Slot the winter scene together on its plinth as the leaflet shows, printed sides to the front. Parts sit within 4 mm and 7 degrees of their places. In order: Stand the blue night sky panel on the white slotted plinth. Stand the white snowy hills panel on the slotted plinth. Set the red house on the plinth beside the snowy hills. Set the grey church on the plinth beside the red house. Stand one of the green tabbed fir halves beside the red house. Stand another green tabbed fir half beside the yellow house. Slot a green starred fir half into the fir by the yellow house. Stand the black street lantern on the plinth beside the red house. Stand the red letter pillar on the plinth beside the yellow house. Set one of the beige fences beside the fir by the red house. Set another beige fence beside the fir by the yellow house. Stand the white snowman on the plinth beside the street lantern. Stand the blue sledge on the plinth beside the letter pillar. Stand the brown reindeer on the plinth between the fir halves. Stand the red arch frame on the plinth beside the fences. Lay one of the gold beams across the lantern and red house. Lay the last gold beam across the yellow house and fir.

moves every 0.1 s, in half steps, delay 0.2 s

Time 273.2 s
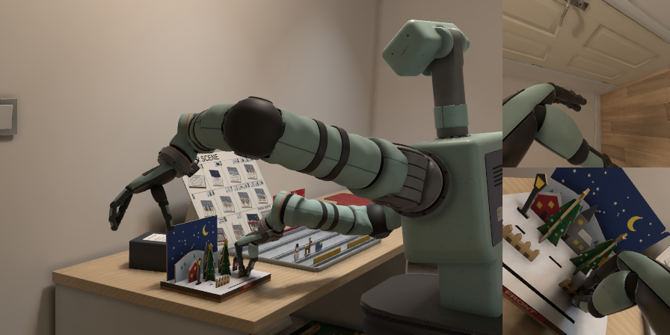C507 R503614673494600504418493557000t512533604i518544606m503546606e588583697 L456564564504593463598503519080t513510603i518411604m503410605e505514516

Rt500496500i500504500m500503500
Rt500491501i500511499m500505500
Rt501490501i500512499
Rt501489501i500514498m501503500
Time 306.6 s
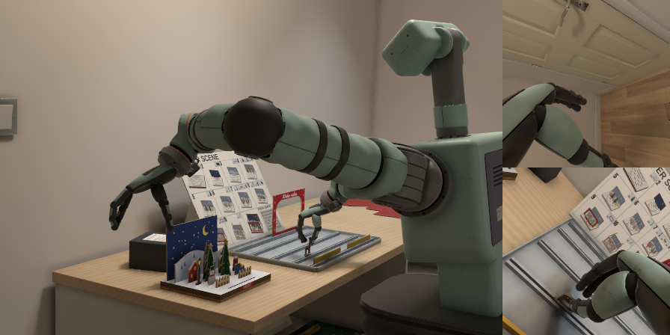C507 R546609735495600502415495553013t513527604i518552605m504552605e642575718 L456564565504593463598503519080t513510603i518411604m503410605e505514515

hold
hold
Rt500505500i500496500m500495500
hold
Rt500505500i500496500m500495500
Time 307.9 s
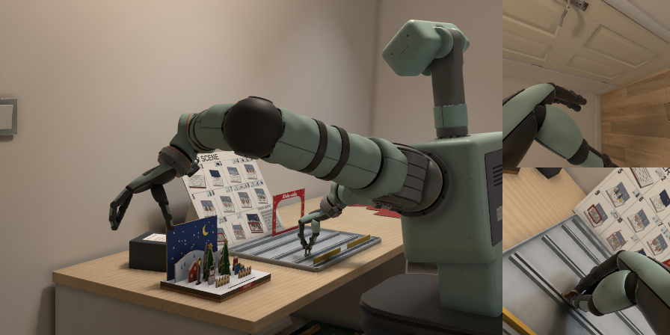C507 R546611735495600503415495553000t513533605i518545605m503545606e642576718 L456564565504593463598503519080t513510603i518411604m503410605e505514515

Ri500493497
hold
hold
Rt502513495
hold
Rt503512495
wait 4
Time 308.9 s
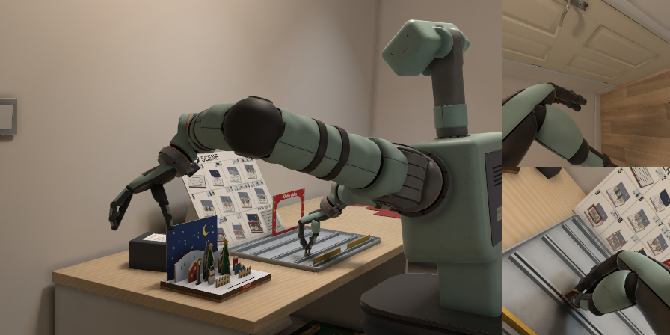C507 R546611735495600503415495553000t513534604i518545605m503545606e642576718 L456564565504593463598503519080t513510603i518411604m503410605e505514515

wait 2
R502476500
R500456498
R497444492
R490442483
R476450465
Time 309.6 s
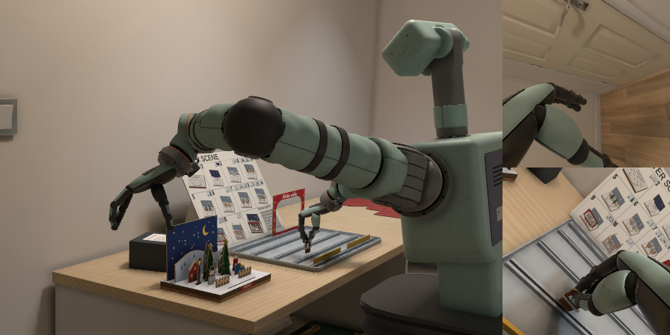C507 R546603734495600503415495553000t514534604i518545605m503544605e642572720 L456564565504593463598503519080t513510603i518411604m503410605e505514515

R460464447
R447472434
R442478425
R441480421
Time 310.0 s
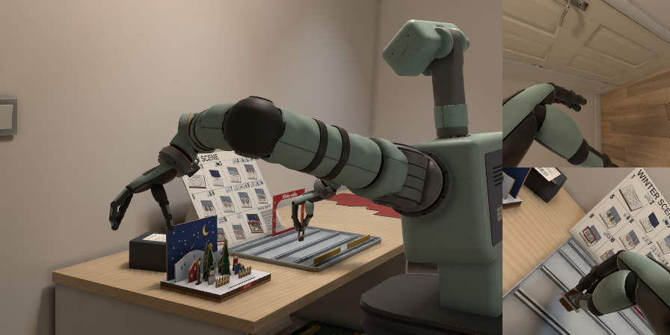C507 R538595724496600503415495553000t514534604i518545605m503544605e631571721 L456564565504593463598503519080t513510603i518411604m503410605e505514515

R441478421
R443478421
R443478421
R443478421
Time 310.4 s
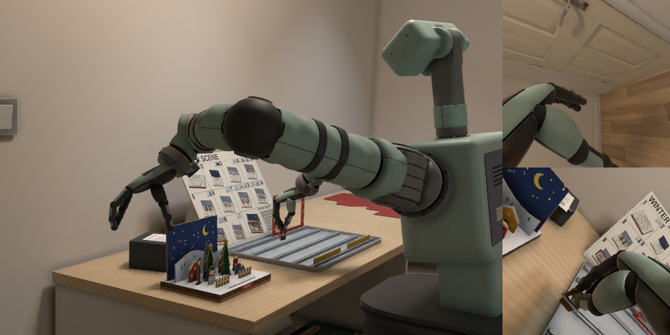C507 R524591706496600503415495553000t514534604i518545605m503544605e612572718 L456564565504593463598503519080t513510603i518411604m503410605e505514515

R441480421
R440480423
R442480423
R443484421
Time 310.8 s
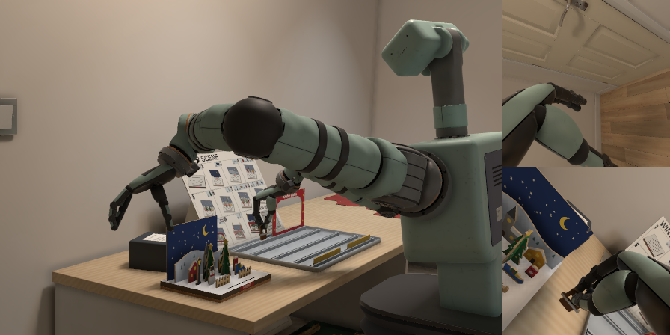C507 R510587689496600503415495553000t514534604i518545605m503544605e593571710 L456564565504593463598503519080t513510603i518411604m503410605e505514515

R443492421
R448502428
R455514436
R467530454
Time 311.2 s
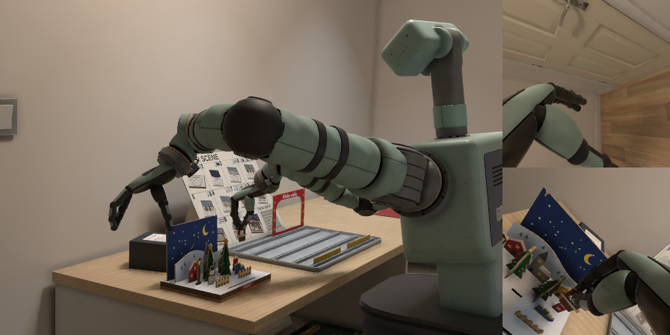C507 R497586672496600503415495553000t514534604i518545605m503544605e577569698 L456564564504593463598503519080t513510603i518411604m503410605e505514515

R481544474
R493556489
R500562498498500502500
R502550500
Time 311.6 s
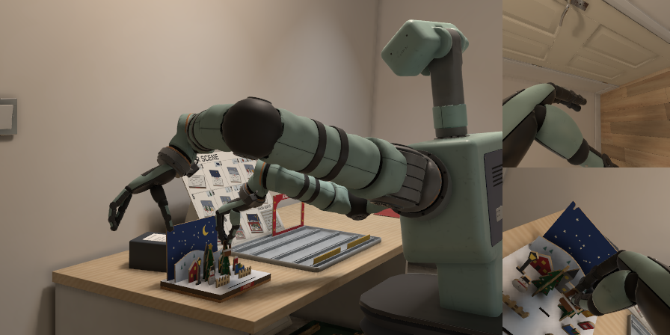C507 R491596665496600503415495553000t514534604i518545605m503544605e574572692 L456564564504593463598503519080t513510603i518411604m503410605e505514515

R504532500
R504516500
hold
hold
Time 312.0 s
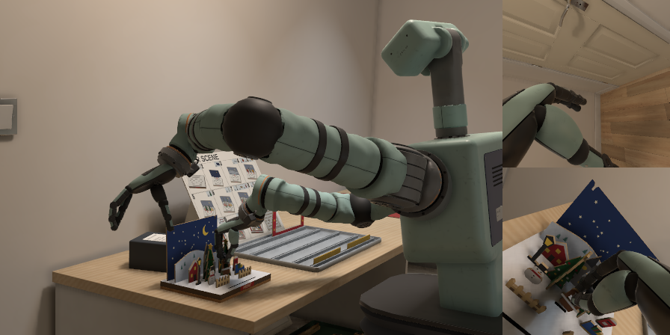C507 R491604665496600502415495553000t514534604i518545605m503544605e576575691 L456564565504593463598503519080t513510603i518411604m503410605e505514515

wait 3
R504496502
hold
R504496500
hold
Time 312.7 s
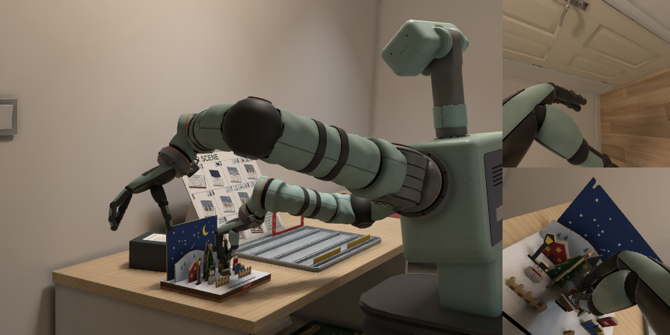C507 R491605665495600502415495553000t514534604i518545605m503544605e576575691 L456564564504593463598503519080t513510603i518411604m503410605e505514515

hold
R502498500502494500500
R504498500502488502500
R504498500500488502500
R502500500500488502500
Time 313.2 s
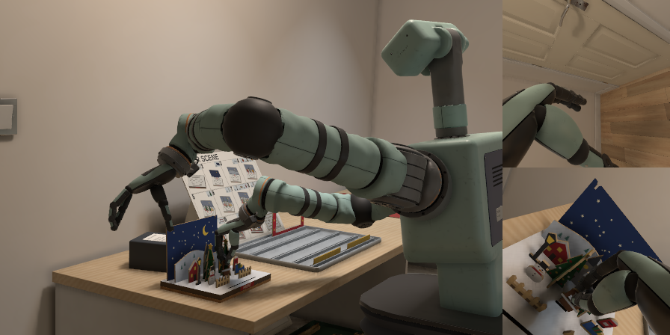C507 R492605665495600503413494549000t514534604i518545605m503544605e577575692 L456564564504593463598503519080t513510603i518411604m503410605e505514515

R502500500500488502500
R504498500500490502500
R504498500500492502500
R502498500500494502500
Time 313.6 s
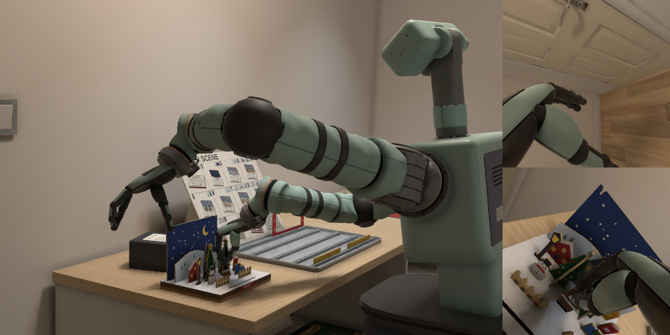C507 R491605665493600502409493542000t514534604i518545605m503544605e578575694 L456564564504593463598503519080t513510603i518411604m503410605e505514515

R502500500
R504500500
R504502500
R502502500
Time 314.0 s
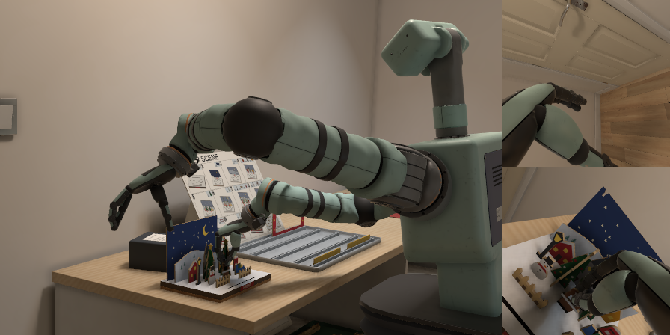C507 R491606665493600502408492539000t514534604i518545605m503544605e579575695 L456564564504593463598503519080t513510603i518411604m503410605e505514515

R502502500
R504502500
R504502500
R502498500
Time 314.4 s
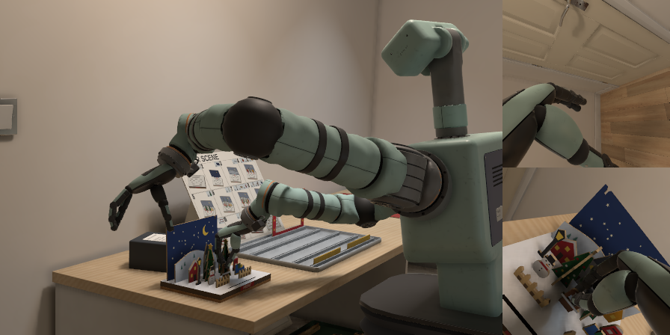C507 R492607665493600502408492539000t514534604i518545605m503544605e579576695 L456564564504593463598503519080t513510603i518411604m503410605e505514515

hold
hold
R502502500500500498500
R502508500
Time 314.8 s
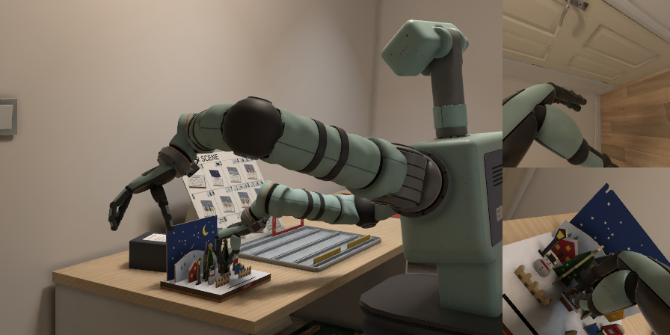C507 R491607665493600502408492539000t514534604i518545605m503544605e579576695 L456564564504593463598503519080t513510603i518411604m503410605e505514515

R502508500
R502506500
hold
R504498500
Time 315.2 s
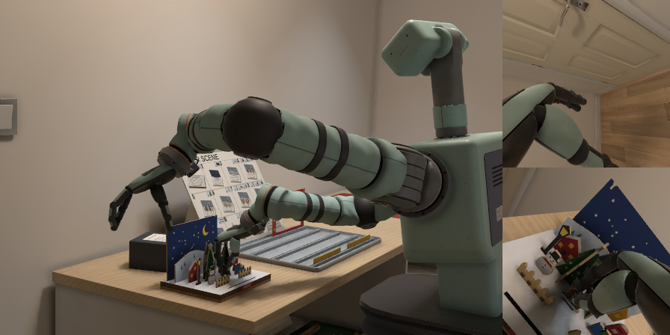C507 R491610665494600502408493539000t514534604i518545605m503544605e579577694 L456564564504593463598503519080t513510603i518411604m503410605e505514515

hold
hold
Rt501509497i499495498m500496498
Rt500503499i500498499m500499499
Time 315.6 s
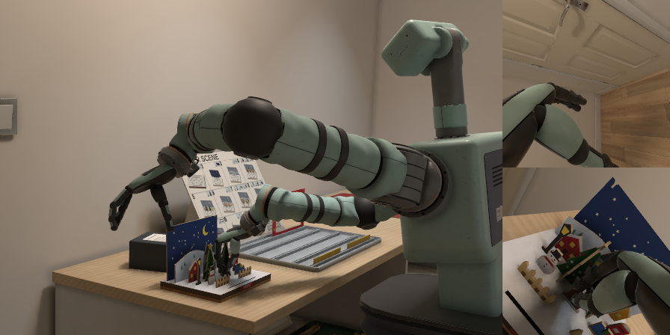C507 R491610665494600502408493539000t514534604i518545605m503544605e579577694 L456564564504593463598503519080t513510603i518411604m503410605e505514515

Rt500499500i500501500m500501500
Rt500499500i500501500m500502500
Rt500498500i500502500m500502500
Rt500498500i500502500m500503500
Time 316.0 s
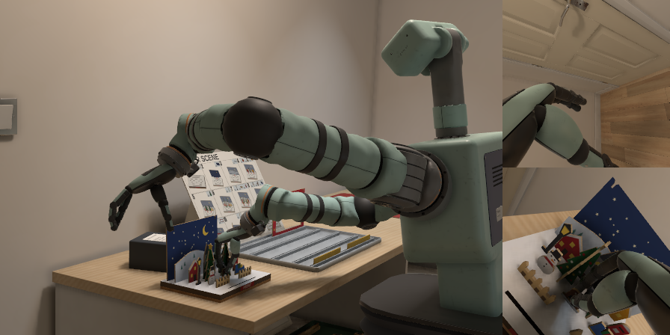C507 R491610665494600502408493539001t514532605i518547605m503545606e579577694 L456564564504593463598503519080t513510603i518411604m503410605e505514515

Rt500495500i500505500m500507500
hold
Rt499496500m501504500
Rt499498500
